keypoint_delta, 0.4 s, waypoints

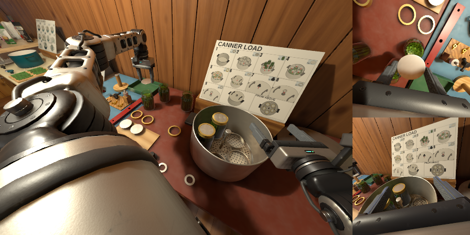R 292 272 229, 5 17 98, 100 0 -5, 105. L -174 327 648, 1 100 0, -94 0 34, 66. Base. Head 49 45. Camera 525, 0 70 71, 100 0 0

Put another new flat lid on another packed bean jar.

R500500500 L488540482505500497495500501 B500500500
